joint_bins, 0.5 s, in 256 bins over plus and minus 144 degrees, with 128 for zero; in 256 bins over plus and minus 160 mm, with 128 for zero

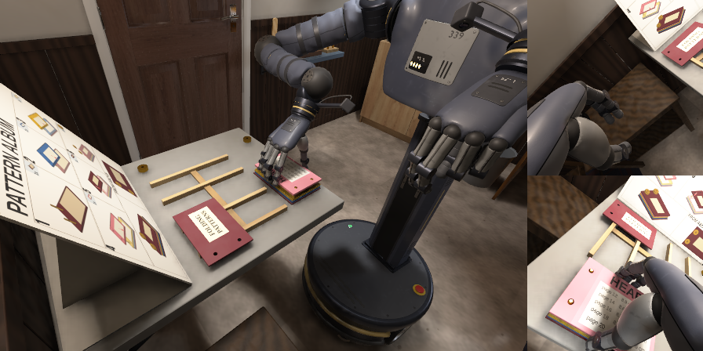R joints 60 42 -83 127 30 -76 78, 447 -67 33, -2 11 -99, 98 20 0, 91, tips 22 -4 125, 21 103 125, 4 102 125, -12 101 121, -28 107 101. L joints 82 66 -62 134 68 -91 63, 450 236 234, 0 0 -100, -100 0 0, 34, tips 15 -23 125, 24 -71 126, 6 -71 126, -10 -40 66, -21 -39 60. Torso joints 687. Base. Camera 800 366 451, -42 -67 -61, -86 51 4

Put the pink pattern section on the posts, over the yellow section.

127 128 128 127 126 129 128 204 128 128 128 128 128 128 128 128 128 128 128 128 128 128 128 128 128 128 128 128 128 128 89 128 128 128 128 128 128 128 128 128 128 128 128 128 128 128 128 128 128 128
